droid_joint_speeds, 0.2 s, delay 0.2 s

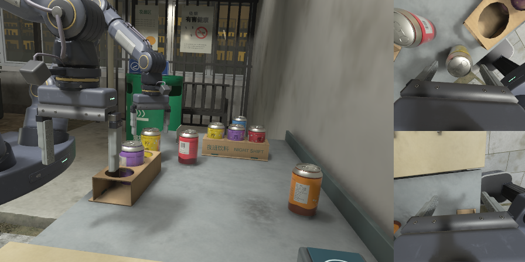R joints 24 16 13 94 -25 68 -88, 439 -362 982, 0 0 -100, -100 8 0, 106. L joints -11 29 7 102 -27 59 -21, 445 126 930, -1 0 -100, -81 -58 1, 103. Torso joints 479. Base. Camera 654 -803 1142, -5 98 -21, 100 7 6

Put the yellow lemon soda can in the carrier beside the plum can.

[0.00, 0.00, 0.00, 0.00, 0.00, 0.00, 0.00, 0.04, 0.01, 0.04, -0.01, 0.02, -0.02, -0.06, 0.01, 0.30, 0.000, 0.000, 0.000, 0.00]
